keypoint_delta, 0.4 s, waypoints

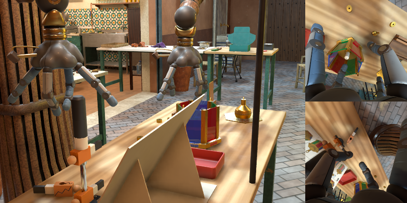R -250 235 897, 0 100 0, 20 0 98, 35, tips 0 -27 179, 146 0 157, 0 27 179, -146 0 158. L 115 292 1287, -1 100 2, -67 -2 74, 101, tips 0 61 188, 127 0 172, 0 -60 188, -129 0 170. Base. Camera 474, 0 24 97, 100 2 0

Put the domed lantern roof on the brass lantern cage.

R500500500501500504499500495t500500500i500500500m500499499r500500500 L500500500438498569563502430t500550491i482500507m500450491r518500508 B500500500
